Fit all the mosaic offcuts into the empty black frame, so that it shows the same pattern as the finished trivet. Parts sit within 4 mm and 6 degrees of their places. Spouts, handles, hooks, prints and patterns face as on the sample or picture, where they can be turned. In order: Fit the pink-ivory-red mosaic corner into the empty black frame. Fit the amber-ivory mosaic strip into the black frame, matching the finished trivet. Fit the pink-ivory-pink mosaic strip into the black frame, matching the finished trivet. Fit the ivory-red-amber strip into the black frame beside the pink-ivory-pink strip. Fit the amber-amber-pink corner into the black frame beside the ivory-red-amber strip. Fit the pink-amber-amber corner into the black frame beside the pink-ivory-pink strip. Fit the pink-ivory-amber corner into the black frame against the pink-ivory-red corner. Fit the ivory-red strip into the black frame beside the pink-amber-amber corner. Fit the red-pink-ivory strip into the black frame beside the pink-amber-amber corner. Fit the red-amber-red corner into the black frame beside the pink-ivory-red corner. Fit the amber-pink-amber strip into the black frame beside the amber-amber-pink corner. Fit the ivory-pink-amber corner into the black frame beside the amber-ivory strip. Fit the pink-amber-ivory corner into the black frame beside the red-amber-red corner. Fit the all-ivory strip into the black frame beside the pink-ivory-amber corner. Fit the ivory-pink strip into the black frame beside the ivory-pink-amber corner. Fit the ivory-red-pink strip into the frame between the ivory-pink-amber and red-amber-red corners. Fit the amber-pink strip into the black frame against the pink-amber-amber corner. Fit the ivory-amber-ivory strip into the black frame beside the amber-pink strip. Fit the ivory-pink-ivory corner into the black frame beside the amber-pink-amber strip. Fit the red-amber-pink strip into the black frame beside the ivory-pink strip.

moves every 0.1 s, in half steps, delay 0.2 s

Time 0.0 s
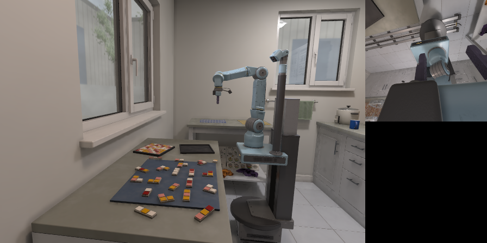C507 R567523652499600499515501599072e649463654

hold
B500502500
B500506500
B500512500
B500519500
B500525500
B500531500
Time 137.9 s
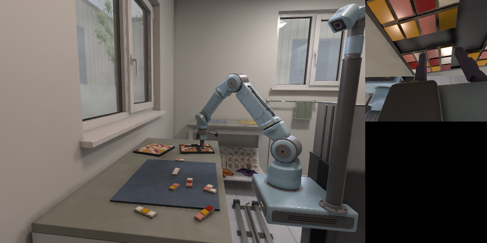C507 R529592570500600500497500600053e568487522

R499484498500502500479
R498472494500504500500e501488480
R491466482500510500500
R480466463500520500500
R471476440500532500500
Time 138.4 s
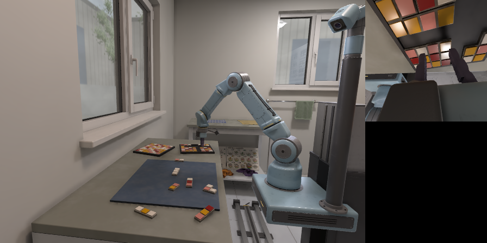C507 R528587569500600500499500600035e568486520

R461488418500544500500
R451496403500554500500
R448498395499558498500
R448500395499558498500
R447502394500558500500
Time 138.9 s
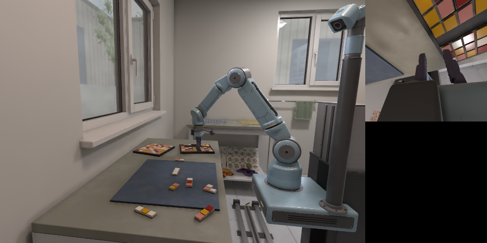C507 R518583548500600499537501593032e566481506

R447500394502560499500
R450500394500560500500
R448502395500558500500
R447500394500560500500
R447500394500560500500
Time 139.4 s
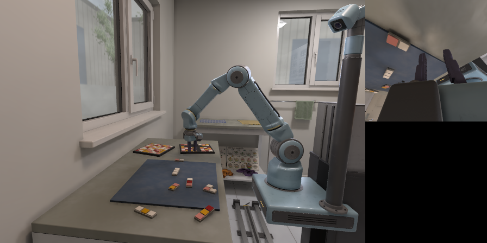C507 R505583519500600499581501559032e559481486

R447500394500560500500
R448502395500558500500
R450500401501556502500
R455502412501550502500
R465504432498540501500
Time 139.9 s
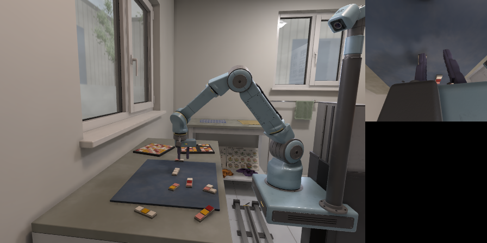C507 R491583490499600500600501508032e554485466

R478512455498526501500
R489522476500514500500
R493526490
R499520498
R500510500
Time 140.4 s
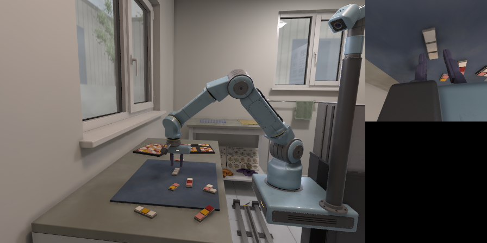C507 R484586476499600500598501481032e550491454

R500504500
hold
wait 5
R500504500
R500508500
R500512500
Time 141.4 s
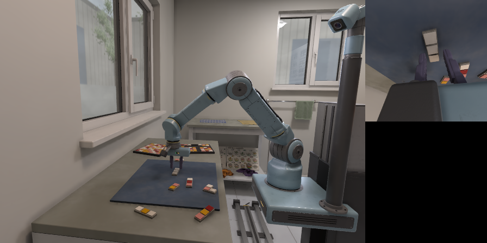C507 R484588476499600500598501481032e549493454

R500512500
R500512500
R498512501
R500508500
R500504500
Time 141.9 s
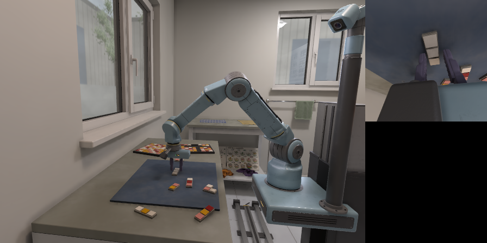C507 R484591476499600500598501481032e548494453

hold
R500502500500500500487
hold
hold
hold
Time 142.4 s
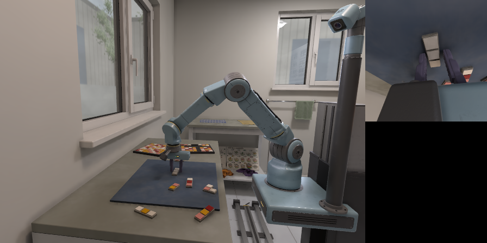C507 R484592476499600500598501481030e547494453

R500498500
R500496500500500500494
R499490503
R501476504
R504464509
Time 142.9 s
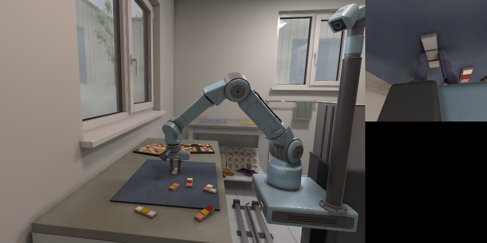C507 R484592476499600500598501481023e548494453

R512462526500498500500
R519466547500496500500e518478520
R527478571500496500500
R537492586500494500500
R540498598500494500500
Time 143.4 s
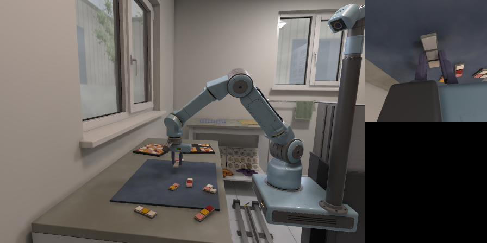C507 R486584482499600500598501482023e551490457

R542500601500494500500
R542500604500492500500
R542500604500492500500
R542500601502492499500
R542500604502492499500
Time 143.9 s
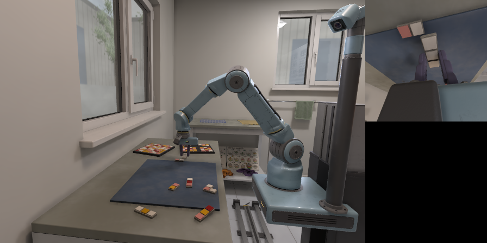C507 R496583508498600499599502489023e553485471

R541498602500494500500
R542500604500494500500
R542500604500492500500
R541500600500492500500
R539500596500494500500
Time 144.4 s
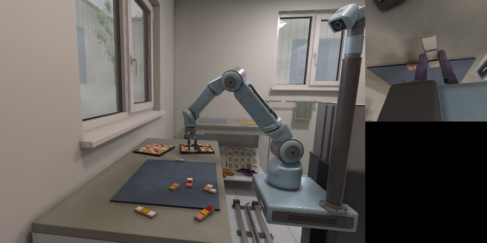C507 R508583537499600500600501495023e554485488

R538500595502494499500
R530504576
R523508554500496500500
R514518532
R506528517
